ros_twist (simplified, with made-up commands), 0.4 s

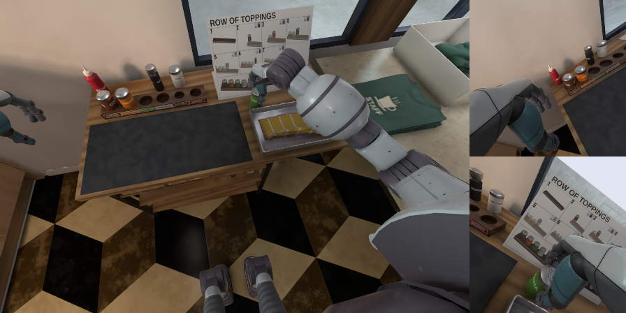R 726 -232 839, 9 -1 -100, 100 0 9, 64, tips 21 16 153, 33 100 154, 9 100 154. L 623 507 955, 1 0 -100, -100 -1 -1, 63, tips 21 -17 154, 34 -99 155, 9 -100 154. Base. Camera 177 -13 1421, 43 -10 -90, -21 -98 0

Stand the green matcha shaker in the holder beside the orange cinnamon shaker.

right_twist: {linear: {x: 0.000, y: 0.000, z: 0.000}, angular: {x: 0.00, y: 0.00, z: 0.00}}
right_gripper: {position: 0.049}
right_thumb: {thumb_x: 0.000, thumb_y: 0.014, thumb_z: 0.000}
right_index: {index_x: 0.000, index_y: -0.018, index_z: 0.000}
right_middle: {middle_x: 0.000, middle_y: -0.018, middle_z: 0.000}
left_twist: {linear: {x: 0.000, y: 0.000, z: 0.000}, angular: {x: 0.00, y: 0.00, z: 0.00}}
left_gripper: {position: 0.063}
left_thumb: {thumb_x: 0.000, thumb_y: 0.000, thumb_z: 0.000}
left_index: {index_x: 0.000, index_y: 0.000, index_z: 0.000}
left_middle: {middle_x: 0.000, middle_y: 0.000, middle_z: 0.000}
cmd_vel: {linear: {x: 0.000, y: 0.000}, angular: {z: 0.000}}
